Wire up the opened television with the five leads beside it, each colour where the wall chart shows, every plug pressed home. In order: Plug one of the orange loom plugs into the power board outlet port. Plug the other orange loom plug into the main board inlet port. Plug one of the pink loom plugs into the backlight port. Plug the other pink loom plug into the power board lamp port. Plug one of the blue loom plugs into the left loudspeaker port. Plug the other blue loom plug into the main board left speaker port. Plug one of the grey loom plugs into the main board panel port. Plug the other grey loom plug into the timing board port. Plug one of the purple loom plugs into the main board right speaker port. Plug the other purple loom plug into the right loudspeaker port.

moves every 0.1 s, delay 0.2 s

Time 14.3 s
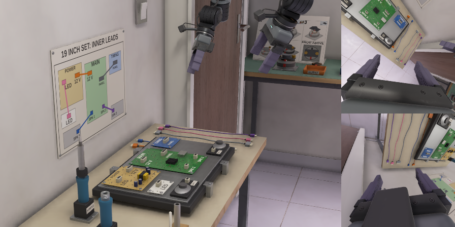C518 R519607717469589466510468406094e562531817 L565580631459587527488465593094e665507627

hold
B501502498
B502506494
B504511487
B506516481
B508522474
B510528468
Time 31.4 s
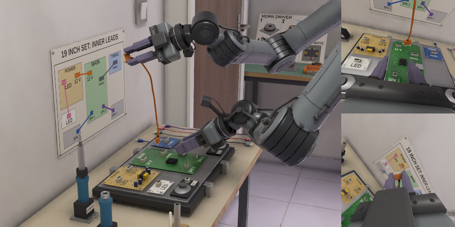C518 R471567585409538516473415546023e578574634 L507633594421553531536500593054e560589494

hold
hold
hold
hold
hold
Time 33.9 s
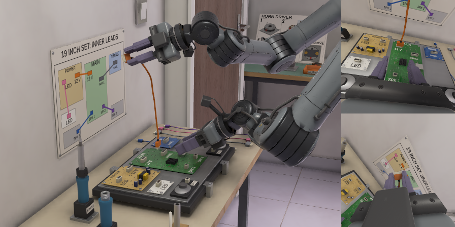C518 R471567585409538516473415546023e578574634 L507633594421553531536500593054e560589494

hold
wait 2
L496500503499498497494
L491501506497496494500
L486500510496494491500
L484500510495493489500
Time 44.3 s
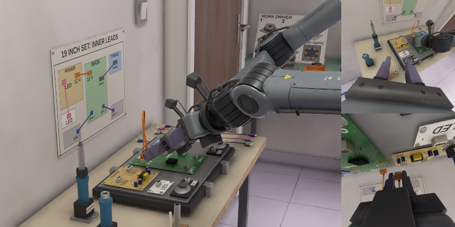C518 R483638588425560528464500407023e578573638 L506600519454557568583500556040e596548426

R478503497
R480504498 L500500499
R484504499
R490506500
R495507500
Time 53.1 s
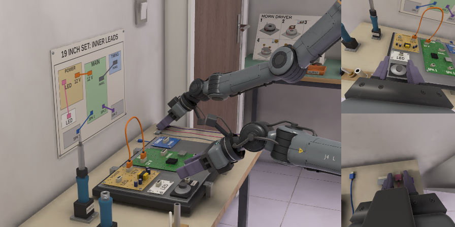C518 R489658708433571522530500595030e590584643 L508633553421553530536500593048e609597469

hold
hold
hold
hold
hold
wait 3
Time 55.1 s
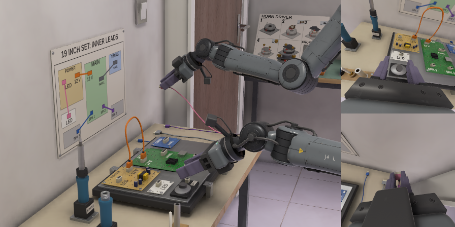C518 R492615707427564525503467594017e596591630 L508633553421553530536500593048e609597469

R518462485516486504500
R525474478516485506500
R529481476516484507500e512507478
R530487475516483508500e518510489
R531490475516483508500e524513500
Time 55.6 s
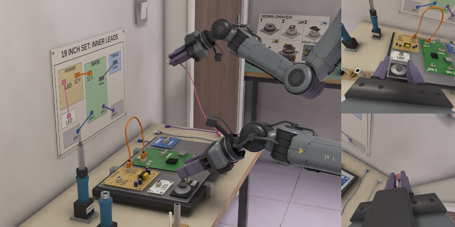C518 R503592698416550521483439577017e601594622 L508633553421553530536500593048e609597469

R532492473516482508500e533516510
R531492473516482507500e541517519
R524483479512486506500e538513528
R514472486507491504500e530507536
R505464491503495502500e523500545
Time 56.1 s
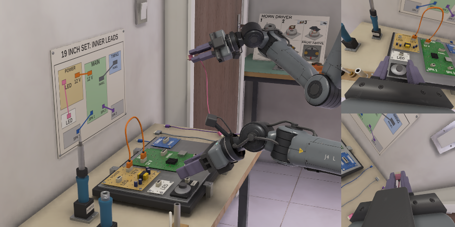C518 R518586686407535509474418551017e615601625 L508633553421553530536500593048e609597469

R499459492e518494553
R496458488e513489555
R495459482e507484552
R493466475e499485539
R490475469e495487526
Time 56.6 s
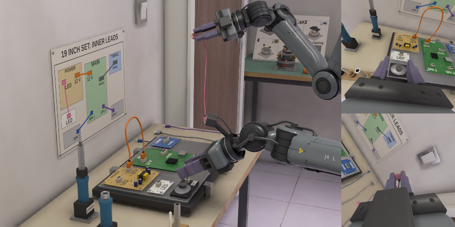C518 R519565679406533505473415546017e627600649 L508633553421553530536500593048e609597469

R488487463e491494507
R487496458e488503487
R485500450e487509473
R484499446e489509468
R484499446e495508474
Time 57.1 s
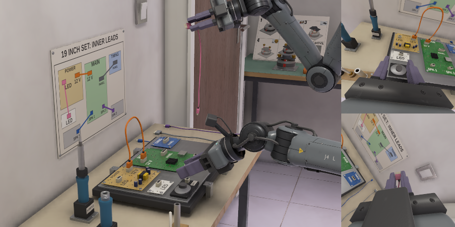C518 R513557660406533505473415546017e624596658 L508633553421553530536500593048e609598469

R484499448e501502494
R485499450e500492521
R486499452e489479542
R486500453e474467549
R485501451e459458541
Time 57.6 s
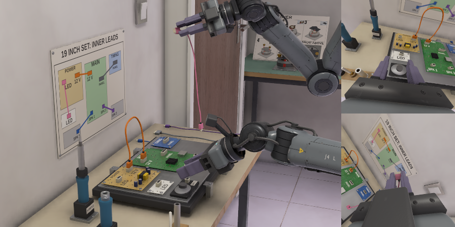C518 R504556630406533504473415546017e620597652 L508633553421553530536500593048e609597469

R485502449e450455526
R484502446499499500500e445455508
R483501441
R483500438
R483501437
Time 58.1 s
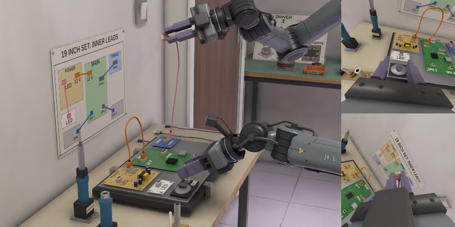C518 R495556599405532504474415546017e590569669 L508633553421553530536500593048e609597469

R483501440
R484500444
R486500450
R488500456
R490500463500500500500
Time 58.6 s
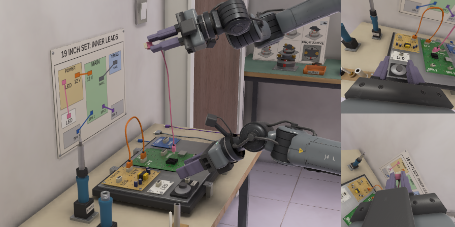C518 R485556568405532504473415546017e571558646 L508633553421553530536500593048e609597469

R491500469
R493500476
R495500482
R497500488
R498500494
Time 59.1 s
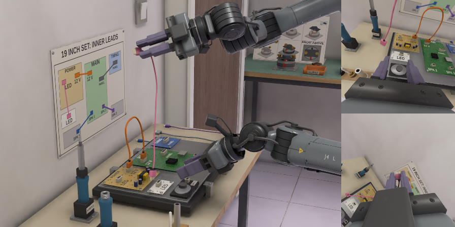C518 R481557553405532504473415546017e567556632 L508633553421553530536500593048e609597469

R499500497
R500500499
hold
hold
hold
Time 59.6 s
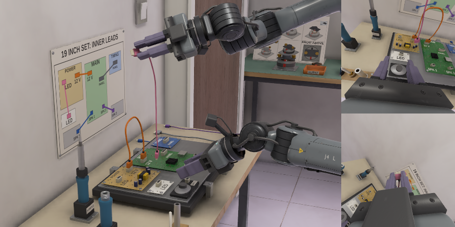C518 R480556550405532504473415546017e566555628 L508633553421553530536500593048e609597469

hold
hold
hold
hold
hold
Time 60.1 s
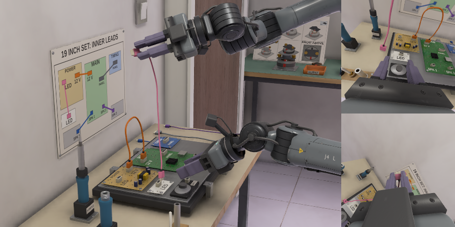C518 R480556550405532504473415546017e566555629 L508633553421553530536500593048e609597469

hold
hold
hold
hold
hold
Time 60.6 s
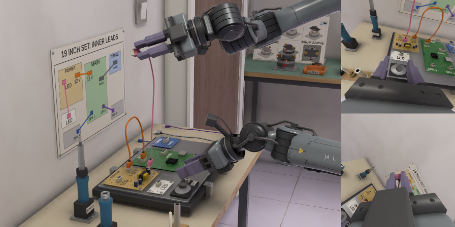C518 R480556550405532504473415546017e566555629 L508633553421553530536500593048e609597469

hold
hold
hold
hold
hold
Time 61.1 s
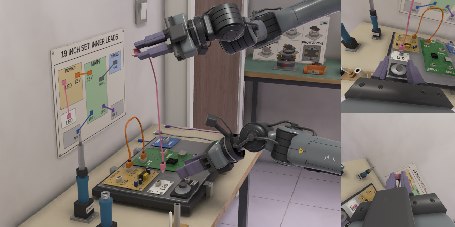C518 R480556550405532504473415546017e566555629 L508633553421553530536500593048e609597469

hold
hold
hold
hold
hold
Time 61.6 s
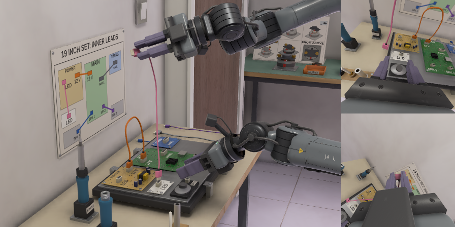C518 R480556550405532504473415546017e566555629 L508633553421553530536500593048e609597469

hold
hold
hold
hold
hold
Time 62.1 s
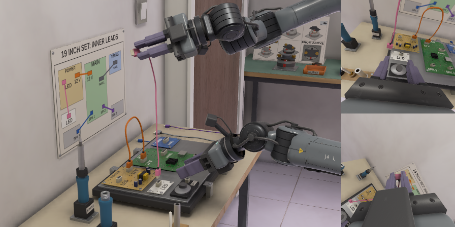C518 R480556550405532504473415546017e566555629 L508633553421553530536500593048e609597469

hold
hold
hold
hold
hold
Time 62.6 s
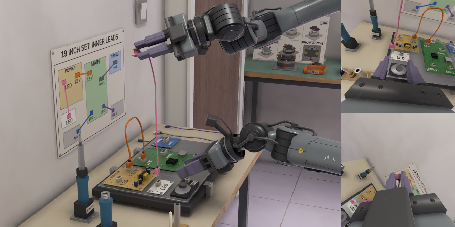C518 R480556550405532504473415546017e566555629 L508633553421553530536500593048e609597469

hold
hold
hold
hold
hold
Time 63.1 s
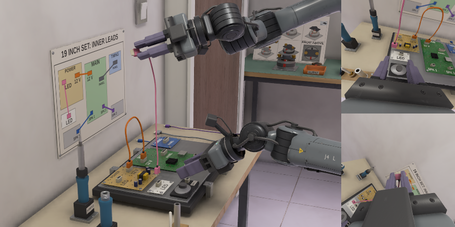C518 R480556550405532504473415546017e566555629 L508633553421553530536500593048e609597469

hold
hold
hold
hold
hold
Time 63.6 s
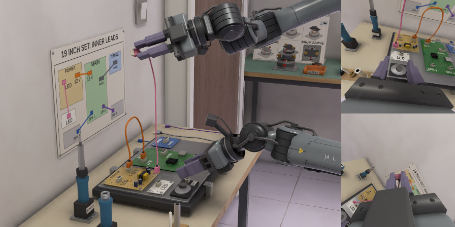C518 R480556550405532504473415546017e566555629 L508633553421553530536500593048e609597469

hold
hold
hold
hold
hold
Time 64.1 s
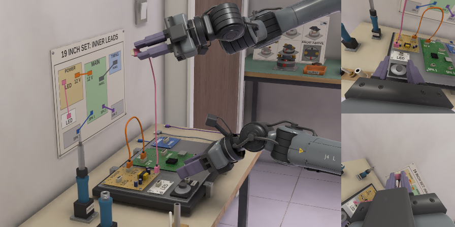C518 R480556550405532504473415546017e566555629 L508633553421553530536500593048e609597469

hold
hold
hold
hold
hold
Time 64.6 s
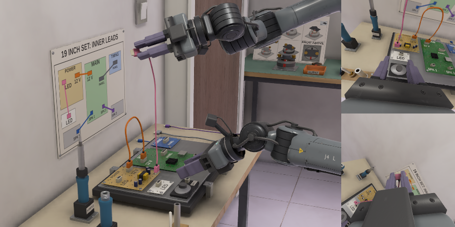C518 R480556550405532504473415546017e566555629 L508633553421553530536500593048e609597469

hold
hold
hold
L491501502498498495494e485502505
L483503504495496491500e470503510
L479502506494495491500e465502513
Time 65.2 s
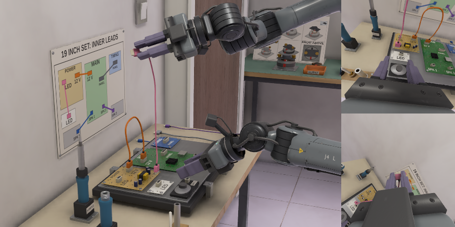C518 R480557550405532504473415546017e566555629 L508634553421554530536500593048e609597469

L482501505495495491500e468501512
L491501502497497494500e481500507
hold
hold
hold
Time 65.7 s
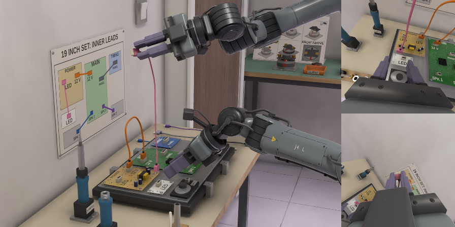C518 R480556550405532504473415546017e566555629 L500635555428566519529503596048e594598474

hold
hold
hold
L495500503499500498500
L490500505498500495500e488500507
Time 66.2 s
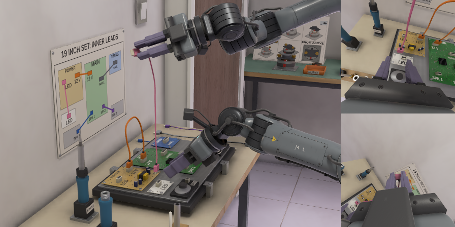C518 R480556550405532504473415546017e566555629 L500635555428566520529503596042e594598474

L486500507497501493500e483499509
L485500505497501493500e484500512
L488499504498501495500e488501511
L492500503e492500506
L496500502500500499500e496499503
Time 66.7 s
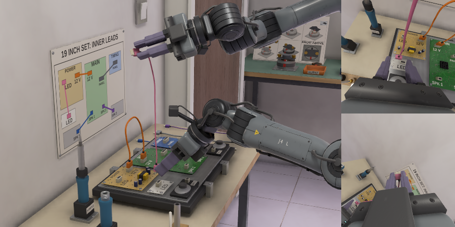C518 R480556550405532504473415546017e566555629 L493634558435574517530505595042e587598479

Le499500501
hold
L500500499500500500460
L500500499500500500460
L500500500500500500460
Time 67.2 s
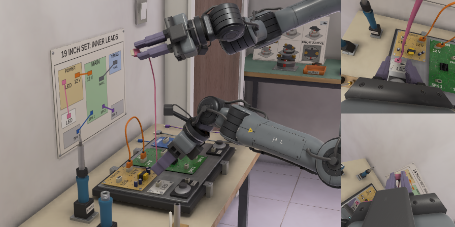C518 R480556550405532504473415546017e566555629 L492635558436575517530504595042e586598480

hold
L500500500500500500464
hold
hold
hold
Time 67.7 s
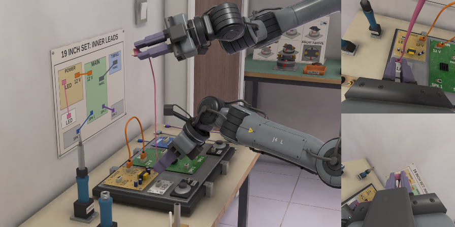C518 R480556550405532504473415546017e566555629 L492635558436575517530504595017e586598480

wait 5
R494501503 L493501503501500501500
R487503506 L486502506501501502500
R479504509 L479502509502502502500
R473504511 L474503512502502502500
R470505513 L471503513503502503500e487500519
R470505514 L470503513503503503500e488500519
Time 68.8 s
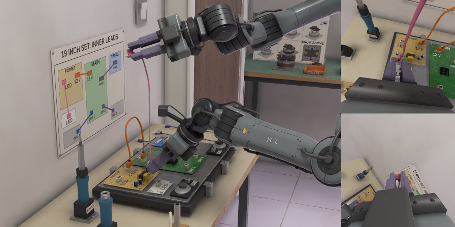C518 R475558553405532504473415546017e567557628 L486635561435573519532503595017e583598483

R472505512 L472504512503503503500e486498517
R475505510 L474504511502502503500e486497515
R481507508 L480505508501501502500
R487510506 L487508505
R492511504 L493510503501500500500
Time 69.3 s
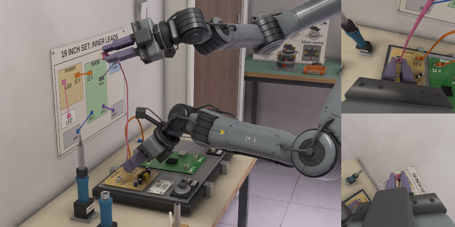C518 R459560559405532504473415546017e568559625 L471638567432569525536501593017e575598493

R494510502 L495509502
R497506501 L497505501
R499502501
L500500500
hold
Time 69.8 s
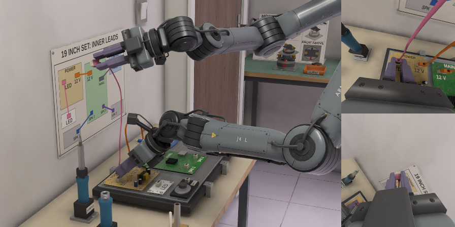C518 R454565561405532504473415546017e568559624 L466642569432568526536500593017e572597496

L500501500
L500503500
L500504500
L501505499499501500500
L501505499
L502506499
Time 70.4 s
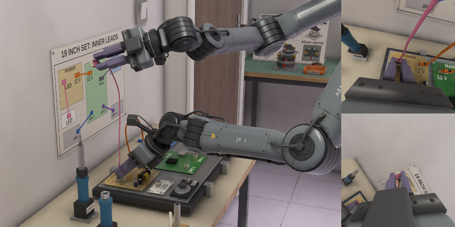C518 R454566562405532504473415546017e568559624 L466643569432568526536500593017e572597496

L503509499
L503510498
L503512498
L503514498
L503515498
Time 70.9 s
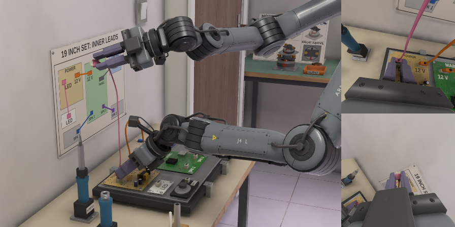C518 R454565562405532504473415546017e568559624 L466643569430566527537501593017e573597495

hold
hold
L501508498
L500502498
L500501498
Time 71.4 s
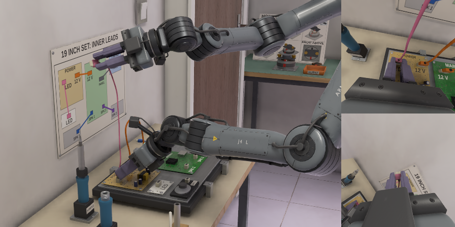C518 R454566562405532504473415546017e568560624 L466643569430566528537500593017e573597495

hold
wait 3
L500502499
L500503499
L500504499
hold
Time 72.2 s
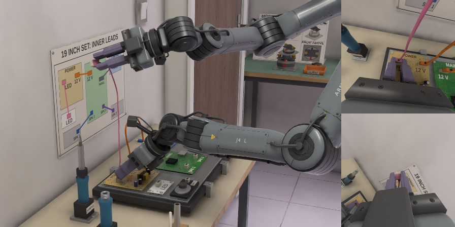C518 R454565561405532504473415546017e568559624 L466643569431568527537500593017e572596496

hold
hold
L499504499
L500504500
L501504500
L501504499
L500504498
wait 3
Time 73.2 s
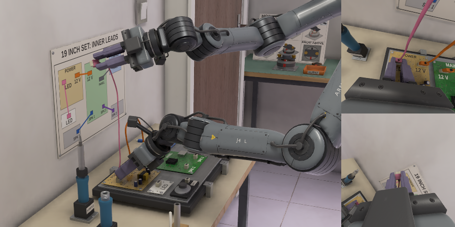C518 R454566562405532504473415546017e568559624 L466643569431567527537500593017e572596495

L499504498
L498504498
L498504499
hold
L498503500
L498503501
hold
L499503501
L500503502
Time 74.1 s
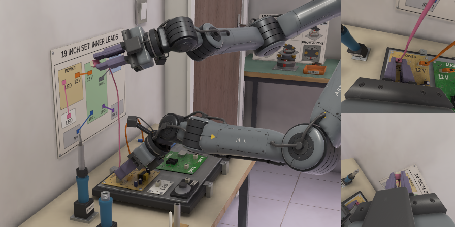C518 R454566561405532504473415546017e568559624 L466643569432568527537501593017e572596496

R500500500 L501503502
L501503501
L502503501
L503503501
L503504500500500499500
L504504499
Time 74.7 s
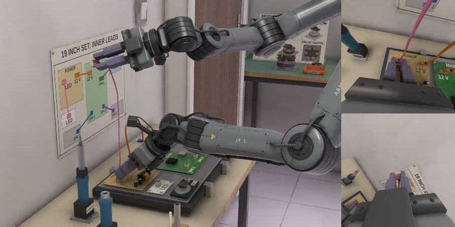C518 R454565561405532504473415546017e568560624 L466643569431568526536501593017e572596495

hold
L502504499
L501504499
L501505499
hold
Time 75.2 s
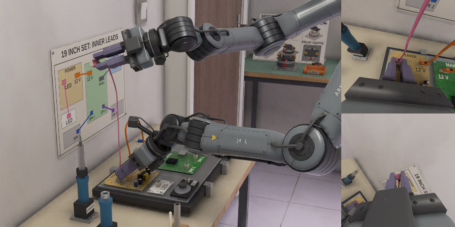C518 R454565562405532504473415546017e568559624 L466644569431567527536500593017e572596495

L501506500
hold
L502507500500501499500
L502507499500501500500
L501508499
L501508500499500499500
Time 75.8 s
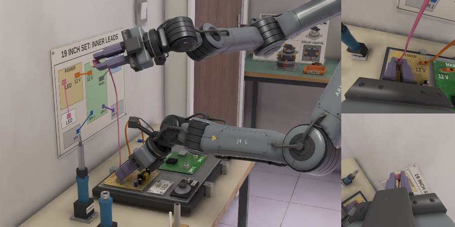C518 R454566561405532504473415546017e568559624 L466644569431567528537500593017e572596495

L502508500499500500500
L502510500500500500500
L501511500500500500500
L501511499
L502511499499500499500
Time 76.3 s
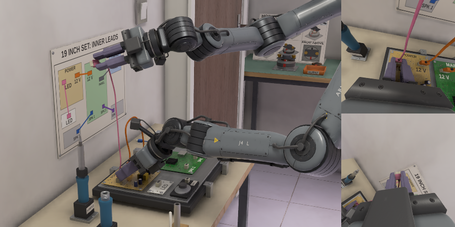C518 R454566561405532504473415546017e568559624 L466644569429564528537500593017e573597494

L502512499500500500500
hold
L502512499499500499500
L502512499499500500500
L502512499499500500500
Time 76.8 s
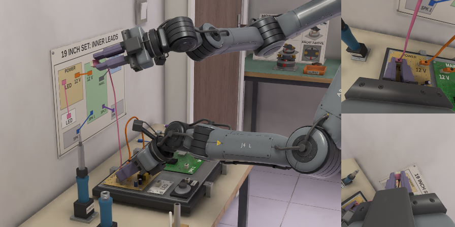C518 R454566561405532504473415546017e568559624 L467644569426561529536499593017e574597493

L502511499499500500500
L502511499500500500500
L502512499
L502512499500500499500
L502512499499500499500
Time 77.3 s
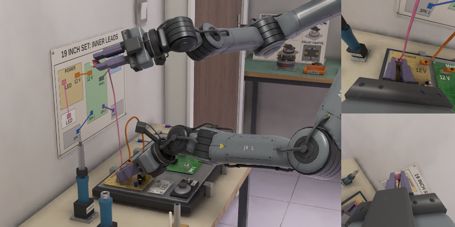C518 R454566561405532504473415546017e568560624 L467645569423557530536499593017e575597493

hold
L502513499498500498500
hold
hold
L503513499
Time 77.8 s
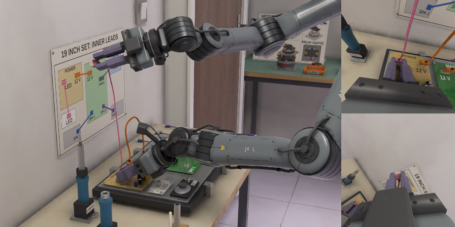C518 R454565561405532504473415546017e568559624 L467645569422555530536500593017e575597493

hold
L503512499
L504510499
L504508499
L504507499
L504506499
hold
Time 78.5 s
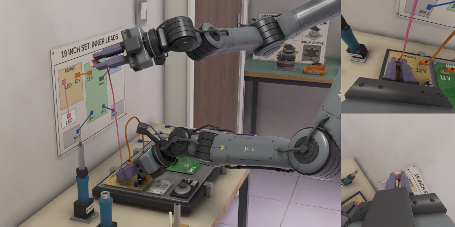C518 R454565562405532504473415546017e568560624 L466645569422555530536500593017e575598493

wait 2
L503507499
hold
L502508499
L502509499
L502510499
L502511499
L501500500500500500500
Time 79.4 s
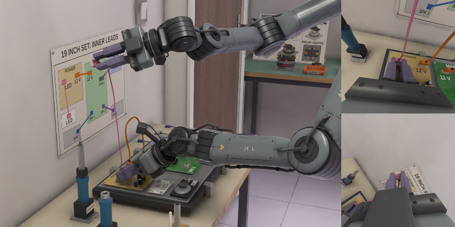C518 R454565561405532504473415546017e568559624 L466645569422555530536500593017e575597493

hold
hold
hold
hold
L501501500500500499500
L502503500497500492500
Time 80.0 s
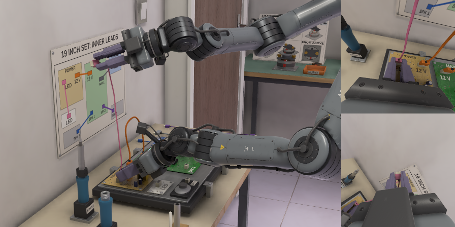C518 R454566561405532504473415546017e568560624 L466645569422556530536500593017e575597493

L503505500494500485500
L503507500495500489500
L504509499
L505510499
L505510499499501498500
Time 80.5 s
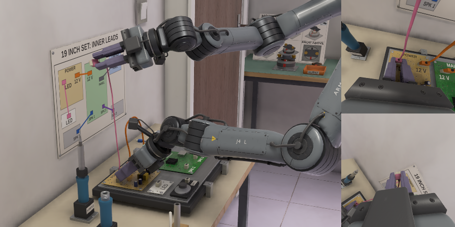C518 R454565561405532504473415546017e568559624 L466645569431567527536500593017e572596495

hold
hold
hold
L503506499
L502503500499500497517
L501502500
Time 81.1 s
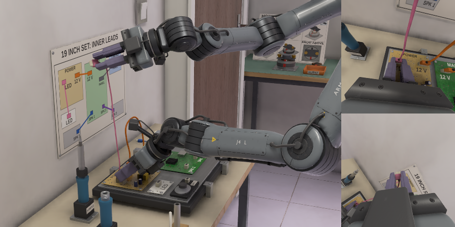C518 R454565561405532504473415546017e568560624 L466645569430566527536500593017e572596494

hold
hold
hold
hold
L500498499
